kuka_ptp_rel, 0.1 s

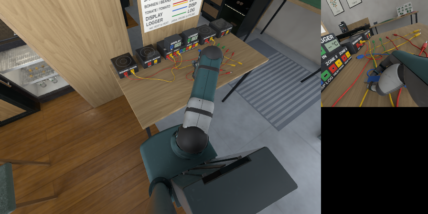R joints 39 68 85 -40 71, 652 -435 827, 87 3 -50, 3 -100 0, 3, tips 13 36 123, 16 62 125, 6 45 63. Torso joints 646. Base. Head -22 62. Camera -1 149 1579, 43 -18 -88, -38 -93 0

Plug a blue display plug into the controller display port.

PTP_REL {A1 -0.12, A2 1.03, A3 -1.24, A4 0.21, A5 0.06}
GRIP(0.0)
SET_thumb({thumb_x 0.0, thumb_y -2.0, thumb_z 1.0})
SET_index({index_x -0.3, index_y 2.0, index_z 0.9})
